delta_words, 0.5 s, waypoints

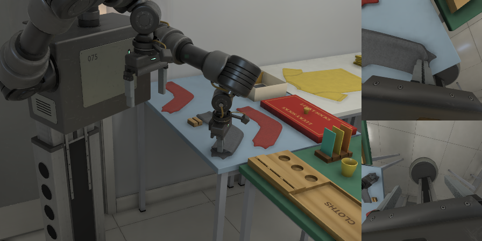R -79 442 1071, 0 100 0, -64 0 -77, 110. L 170 793 1423, 4 99 9, -38 10 -92, 3. Base. Camera 822, 1 43 90, 100 -3 0

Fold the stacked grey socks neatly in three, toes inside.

R right 0 L right 0 open 60 B500500500
